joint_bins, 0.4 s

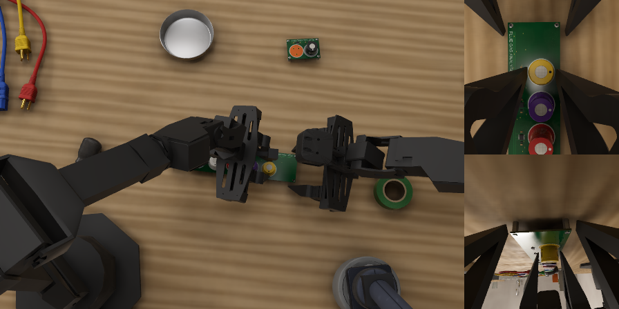R joints 74 32 95 8 14 -10, 210 90 15, 14 62 -77, -98 22 -1, 62. L joints 54 4 132 39 31 96, 214 144 27, -8 -44 -89, -96 26 -4, 26. Camera 41 215 849, 24 -2 -97, -9 -100 0

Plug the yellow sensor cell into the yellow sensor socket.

128 101 139 126 142 129 255 124 103 122 105 157 154 188
